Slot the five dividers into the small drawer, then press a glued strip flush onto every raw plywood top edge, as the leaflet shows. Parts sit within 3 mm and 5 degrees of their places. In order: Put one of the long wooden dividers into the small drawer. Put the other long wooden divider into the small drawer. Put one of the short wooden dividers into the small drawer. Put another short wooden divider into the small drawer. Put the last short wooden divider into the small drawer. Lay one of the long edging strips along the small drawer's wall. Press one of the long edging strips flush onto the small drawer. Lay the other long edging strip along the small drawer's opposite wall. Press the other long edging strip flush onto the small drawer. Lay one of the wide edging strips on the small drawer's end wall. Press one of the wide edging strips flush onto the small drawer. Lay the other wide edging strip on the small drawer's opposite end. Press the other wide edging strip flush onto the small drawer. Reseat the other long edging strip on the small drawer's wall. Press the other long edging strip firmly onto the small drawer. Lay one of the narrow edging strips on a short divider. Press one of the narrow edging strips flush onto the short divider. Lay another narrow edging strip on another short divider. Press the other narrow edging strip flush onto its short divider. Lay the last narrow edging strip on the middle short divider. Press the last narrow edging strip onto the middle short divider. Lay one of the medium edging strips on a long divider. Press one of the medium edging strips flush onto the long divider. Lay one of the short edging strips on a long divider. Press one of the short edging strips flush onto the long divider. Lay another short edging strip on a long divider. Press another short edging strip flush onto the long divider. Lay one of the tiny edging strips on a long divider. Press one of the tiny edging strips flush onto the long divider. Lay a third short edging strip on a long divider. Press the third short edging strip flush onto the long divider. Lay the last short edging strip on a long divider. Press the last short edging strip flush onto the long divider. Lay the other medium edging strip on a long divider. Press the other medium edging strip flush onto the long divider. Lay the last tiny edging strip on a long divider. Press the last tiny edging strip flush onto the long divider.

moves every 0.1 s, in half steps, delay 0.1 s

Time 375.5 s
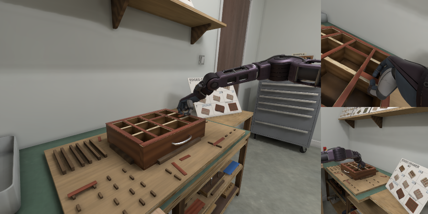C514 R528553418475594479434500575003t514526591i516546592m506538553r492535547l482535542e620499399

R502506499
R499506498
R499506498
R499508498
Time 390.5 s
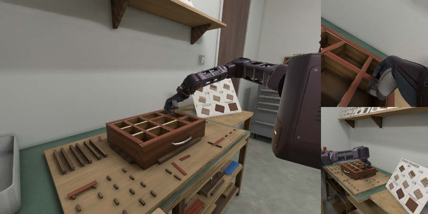C514 R513556431481597484435500576003t515525591i516545592m506538553r492536547l482535543e601498437

hold
R500506500t500504498i501495497
R500502500t500501499i500498499
R499500498t500499500i500501500
Rt500496500i500503500
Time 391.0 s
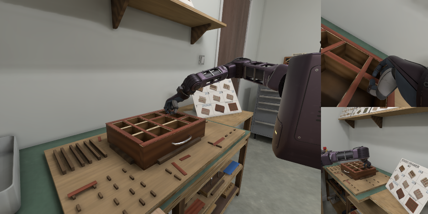C514 R513556431481597484435500576004t515526590i516546592m506538553r492536547l482535543e601498437

R500496497t499494501i499506500
R509490496t499493500i498511500m500499504r500500503l500500501
R519482492t499499500m500500505r500499503l500498505
R528486487m500500506r500498506l500499503e527490500
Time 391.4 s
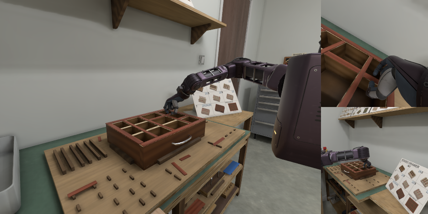C514 R513556431481597484435500576012t514520591i515552592m506537553r492536548l482535543e601498437

R531492485m500500505r500499503l501498503
R522502489m500499504r500500503l501499502
R508510494m500499503r500500502l501499502
R500514497
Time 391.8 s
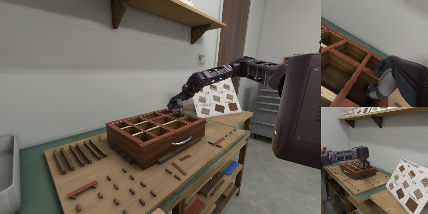C514 R519554429481597484435500576013t514521591i514557592m506536561r492534553l482532548e606497437

R499514498r500500502l500500501
R499510498l500500501
R500510497r500500501
Rl500500501
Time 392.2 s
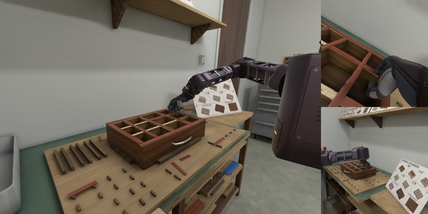C514 R518556429481597484435499576013t514521591i515557591m506536562r492534555l482532549e606498437

hold
hold
R500492497i499501502
R500476497
R499464498i499501502
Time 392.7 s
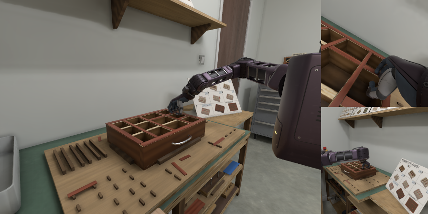C514 R518555429481597484435500576013t514521591i514558592m506536562r492534555l482532550e606497437

R500464497i500499500
R500476497i500499499
hold
hold
